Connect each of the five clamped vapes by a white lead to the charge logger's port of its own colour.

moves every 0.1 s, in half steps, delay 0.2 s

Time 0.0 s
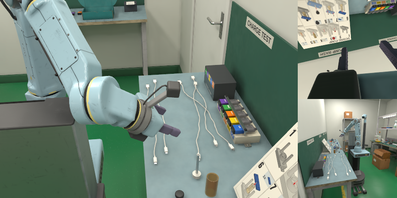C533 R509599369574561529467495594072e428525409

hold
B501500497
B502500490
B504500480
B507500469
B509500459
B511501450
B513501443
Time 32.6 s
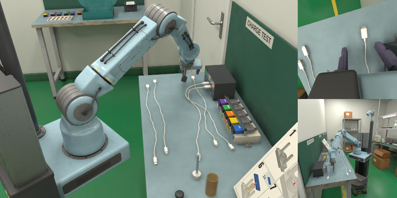C533 R537670572499587550600500503061e504574493

hold
R500512506
R502524514
R502538522
R501544527
R500536523
R499522513
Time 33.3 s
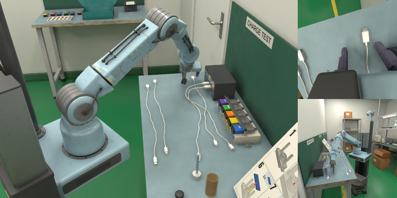C533 R537678576499587550600500503061e505580497

R499510504
hold
hold
R500500500500500500460
R500500500500500500460
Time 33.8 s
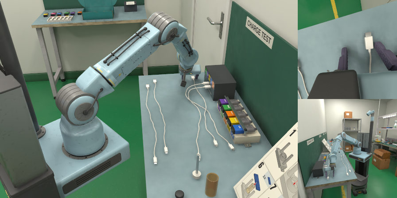C533 R537681578499587550600500503061e505583499

R500500500500500500460
R500500500500500500460
R500500500500500500461
hold
hold
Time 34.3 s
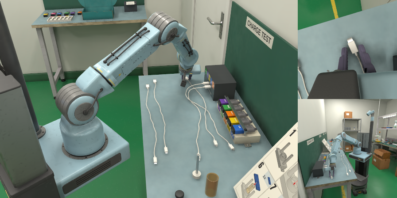C533 R537681578499587550600500503016e505583499

hold
hold
hold
R500488500
R499476498500504500500
R501472498500516500500
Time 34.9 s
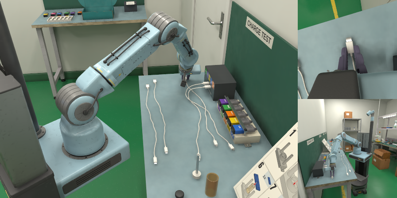C533 R537680578499587550600500502015e505583498

R503474497500526500500
R503474497502532499500
R503474495500536500500
R505474495500536500500
R505474495500536500500
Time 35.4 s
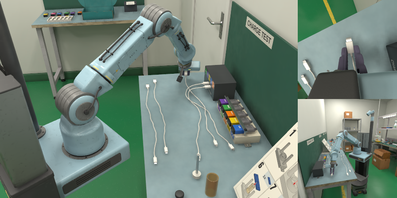C533 R538672577512587548597500475015e497574501

R506474492500536500500
R506476490500536500500
R510482489500536500500
R513486486500536500500
R513490486500536500500
